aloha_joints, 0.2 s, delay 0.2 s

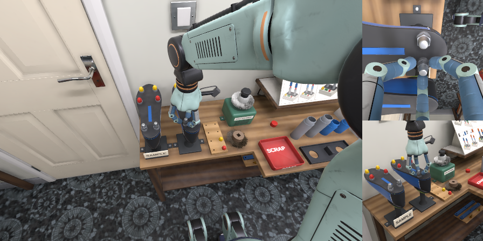R joints -18 5 105 -4 59 -130, 397 126 204, 0 0 -100, -87 49 0, 24, tips 0 -20 146, 17 10 146, -17 10 147. Torso joints 164. Base. Head -9 52. Camera 55 198 647, 61 -10 -79, -16 -99 0
[-0.317, 0.087, 1.837, -0.075, 1.036, -2.277, 0.17, 0.000, -0.020, 0.146, 0.017, 0.010, 0.146, -0.017, 0.010, 0.147, 0.164, 0.000, 0.000, 0.000, -0.160, 0.908]

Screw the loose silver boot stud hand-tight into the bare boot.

[-0.317, 0.088, 1.840, -0.076, 1.030, -2.789, 0.17, 0.000, -0.019, 0.146, 0.017, 0.009, 0.146, -0.017, 0.009, 0.147, 0.164, 0.000, 0.000, 0.000, -0.160, 0.907]
